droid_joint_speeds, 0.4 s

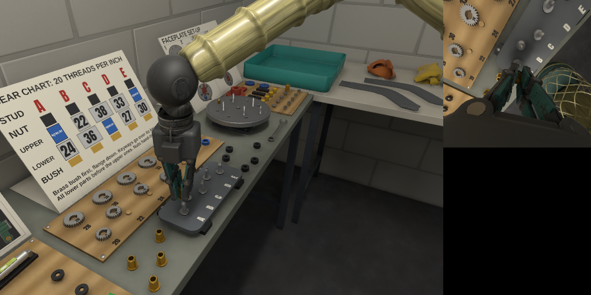R joints 118 17 58 98 -63 -67 129, 720 55 97, -1 0 -100, -88 -48 1, 9. Torso joints 564. Camera 356 401 509, 51 -67 -53, -79 -61 1

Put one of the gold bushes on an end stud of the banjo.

[-0.04, 0.02, -0.03, 0.00, -0.05, 0.04, -0.03, 1.00, 0.003]
